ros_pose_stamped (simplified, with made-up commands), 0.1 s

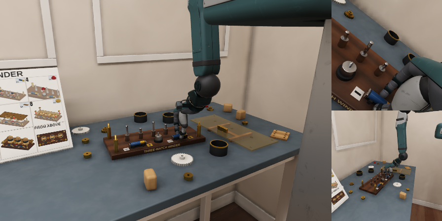R 478 137 39, 2 8 -100, 98 18 4, 6, tips 15 31 124, 16 59 126, 7 45 63. Base. Camera -297 356 385, 93 -20 -31, -21 -98 1
pose: {position: {x: 0.4783, y: 0.1365, z: 0.0388}, orientation: {x: -0.640, y: -0.767, z: -0.037, w: 0.016}}
gripper: {position: 0.0062}
thumb: {thumb_x: 0.0148, thumb_y: 0.0307, thumb_z: 0.1242}
index: {index_x: 0.0162, index_y: 0.0590, index_z: 0.1263}
middle: {middle_x: 0.0066, middle_y: 0.0447, middle_z: 0.0632}
base: {forward: 0.0000, left: 0.0000, turn_left: 0.000}

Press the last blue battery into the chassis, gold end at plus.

pose: {position: {x: 0.4782, y: 0.1364, z: 0.0383}, orientation: {x: -0.639, y: -0.768, z: -0.038, w: 0.017}}
gripper: {position: 0.0163}
thumb: {thumb_x: 0.0148, thumb_y: 0.0245, thumb_z: 0.1243}
index: {index_x: 0.0143, index_y: 0.0676, index_z: 0.1253}
middle: {middle_x: 0.0066, middle_y: 0.0437, middle_z: 0.0678}
